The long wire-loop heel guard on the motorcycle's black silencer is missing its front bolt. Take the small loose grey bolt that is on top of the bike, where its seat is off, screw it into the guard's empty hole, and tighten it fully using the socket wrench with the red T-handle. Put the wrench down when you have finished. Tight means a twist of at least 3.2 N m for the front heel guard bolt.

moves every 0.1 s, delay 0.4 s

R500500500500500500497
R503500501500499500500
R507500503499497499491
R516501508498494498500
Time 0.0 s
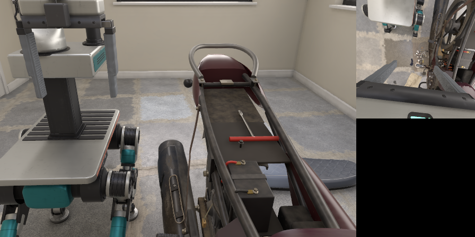C525 R450550375500600500600500504128e412437442

R524501512496490497489
R534502517495486496500
R542502520494483495490
R548503523493480494500
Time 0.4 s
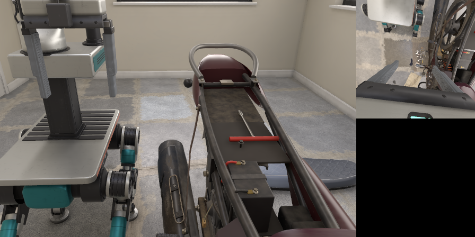C525 R451550375501600499600499506118e412437442

R550502524493480494490
R550502525493479494500
R550502524493480494490
R550502525493480493500
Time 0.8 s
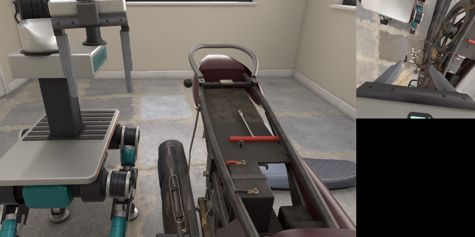C525 R463551381506600494597496522097e413436445

R551502525493480493491
R550502525493479493500
R550502525493479494491
R551502525493479494500
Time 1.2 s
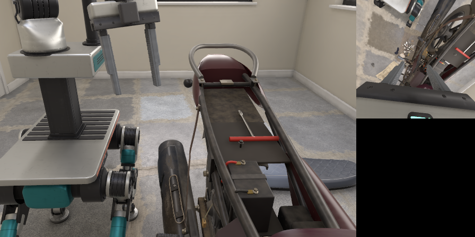C525 R480551389515598489589492545077e415435449

R551501525493480493491
R551501525493480493500
R550502526493480493491
R550502526493480494500
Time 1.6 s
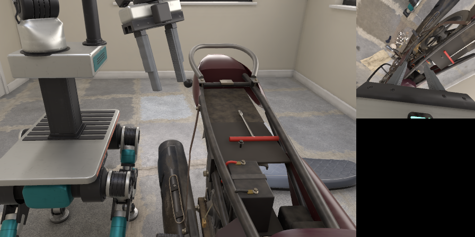C525 R496552398525596486574490566059e418435451

R551501526493479494492
R550501526493480494500
R550501526493479493493
R547502525494481493500
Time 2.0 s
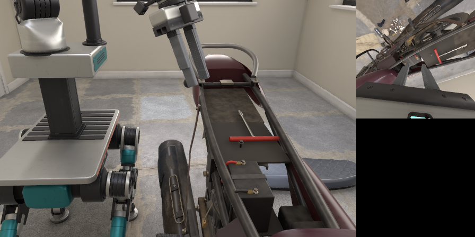C525 R513553407536592485556492582041e423437451

R543501523494483494500
R534501518495486495500
R525500514496490497500
R514500507498494498500
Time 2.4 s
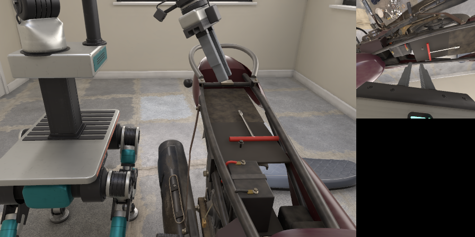C525 R530553416545588488534496594026e428441449

R507500504499497498497
R502500502500499499497
R500500500
hold
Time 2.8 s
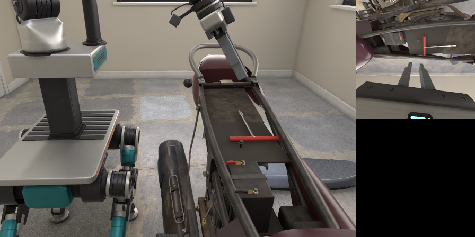C525 R541554422551585490519500598026e433445448

hold
hold
hold
hold
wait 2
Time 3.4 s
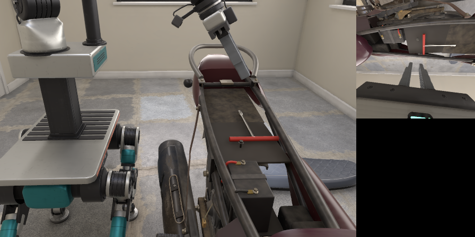C525 R543553422552585491517500598023e434446447

R500502500
R500506500e500506500
R500513500e500513500
R500520500e500521501
R500527500e500526500
R500532500e502529500
R500533500e502529499
R500531500e502528499
R500526500e500526500
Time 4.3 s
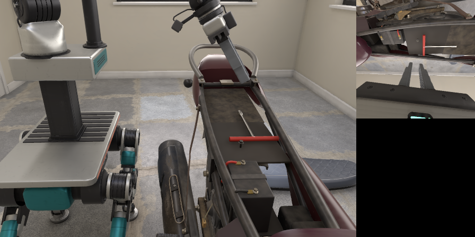C525 R543557422552585491517500598023e434449447

R500526500e500526500
R500526500e500526500
R500525500e500526500
R500526500e500526500
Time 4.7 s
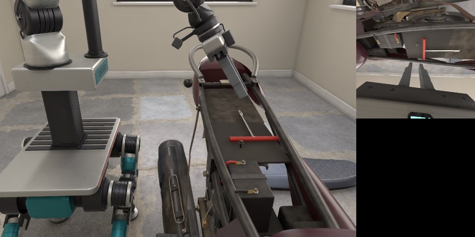C525 R543568422552585491517500598023e434459447

R500526500e500526500
R500526500e500526500
R500525500e500526500
R500525500e499526500
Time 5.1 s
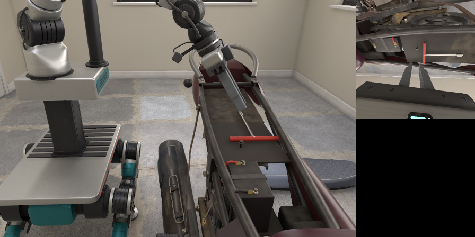C525 R543577422552585491517500598023e434468447

R500525500e499526500
R500524500e499525501
R500518500e498522501
R500511500e498515501
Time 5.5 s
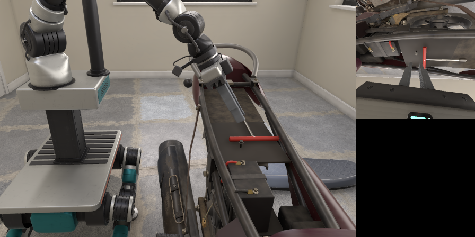C525 R543585422552585491517500598023e434476447

hold
hold
hold
hold
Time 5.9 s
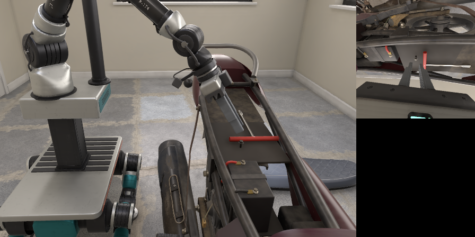C525 R543593422552585491517500598023e434485447

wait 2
R501503500
R502506499500502500500
R504510498500503500500
R506513498499504500500
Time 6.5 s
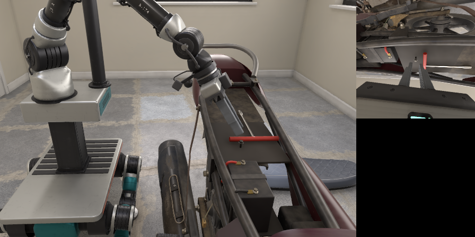C525 R543594422552585491517500598023e434487447

R507515498
R507514498500502500500
R506510498
R504507499
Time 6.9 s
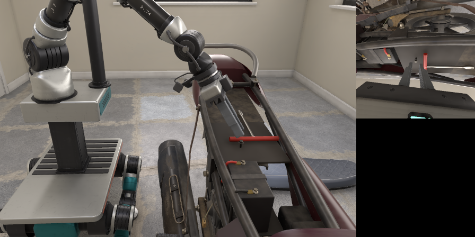C525 R543596422552585490519500598023e435487448

R502504500
hold
hold
R500500500500500500477
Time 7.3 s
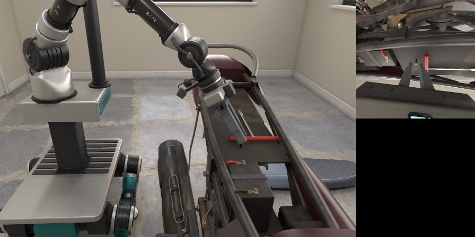C525 R546601421552585489522500598023e439490448

hold
hold
hold
hold
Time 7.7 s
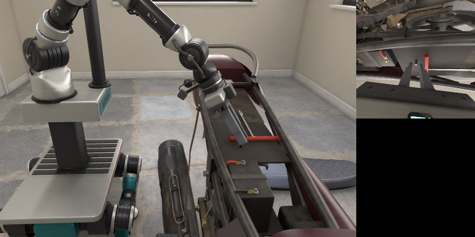C525 R546601421552585489522500598021e439491448

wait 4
R499495500
R497489500
R494478500
R491469500
R485462500
R477461501501501501500
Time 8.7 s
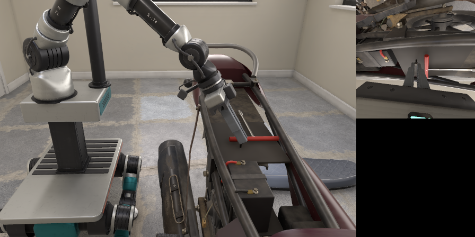C525 R546601421552585489522500598009e439491448

R467467504503501502500
R456476507506501503500
R447488508508501504500
R442498510509502505500
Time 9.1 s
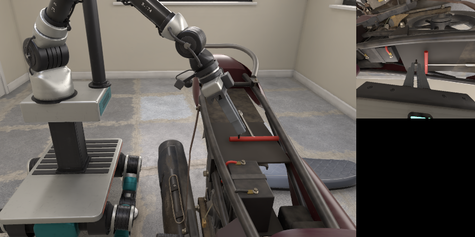C525 R543592421552585488522500598009e434486450

R445512509509502506500
R451525508508502506500
R460541505508501505500
R467552504507501505500
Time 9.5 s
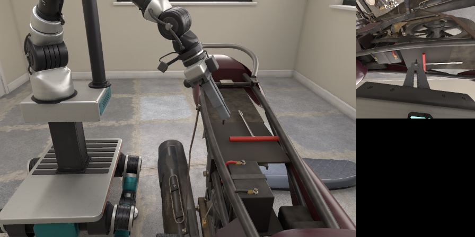C525 R530583423550586492523496597009e422477451

R472560503507502505500
R475563502507502505500
R477565502507502505500
R479566501507502504500
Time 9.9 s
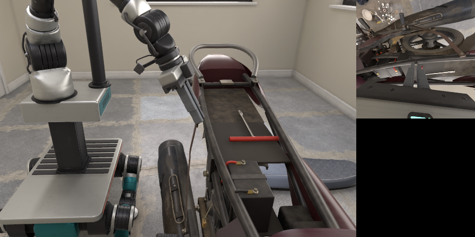C525 R513589425544590499526488596009e413475449

R482566501506502504500
R485566500506502504500
R488567499506502504500
R491567499507501504500
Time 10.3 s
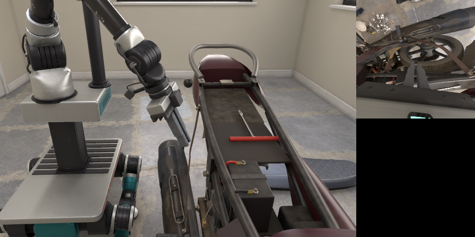C525 R504610426539592506529482594009e417482439

R492566500506502504500
R494563501505501504500
R498560505504501503500
R502556507
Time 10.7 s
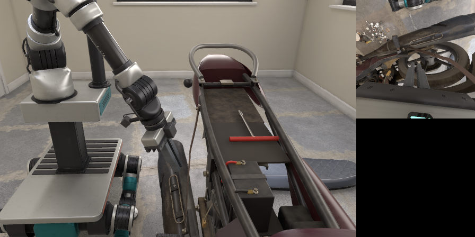C525 R498632426535593512532476592009e423495427

R506552510
R507548512500501500500
R508543512
R507538512
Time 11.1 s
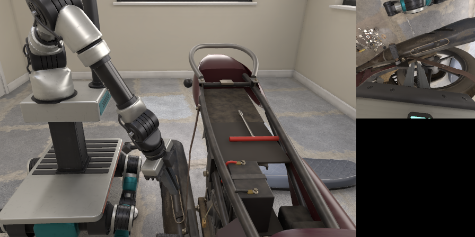C525 R496654426530593519534471590009e429513418

R506529509
R504520506
R503510503
R501504501
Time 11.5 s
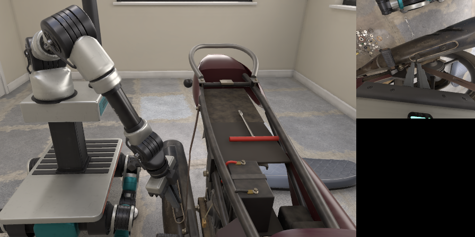C525 R498671430530593520535470589009e436527416

hold
hold
R500500500
hold
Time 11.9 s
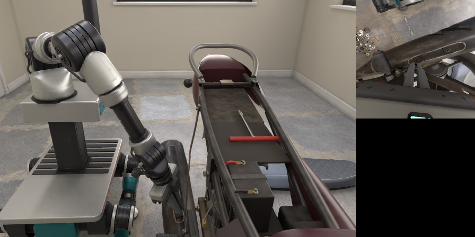C525 R500679433530593519535470589009e440534416

hold
R501502501
R501504502
R501506502
R501506502
R501505501
R501504501
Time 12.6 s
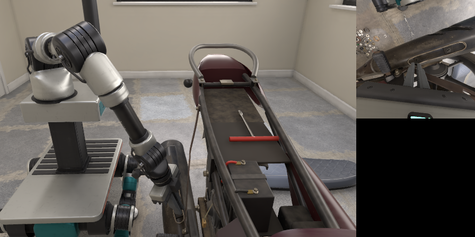C525 R500680433530593519535470589009e440534416

R502502500
R502502500
R503501500500500499500
R502501500499500498500
